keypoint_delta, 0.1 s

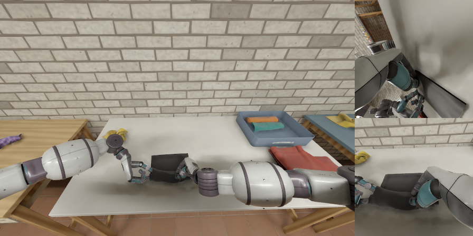R 5 667 360, -53 85 5, 20 6 98, 1, tips 21 43 154, 24 73 155, 9 55 93. L -153 668 360, 91 40 8, 12 -43 90, 2, tips 21 -42 153, 24 -74 155, 9 -54 93. Base. Head 0 38. Camera 1502, 0 62 79, 100 0 0

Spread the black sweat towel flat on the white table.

R500500500499500496501501504t500500499i500500500m500500500 L497500501500498505499502496t500503501i499497500m500500500 B500500500
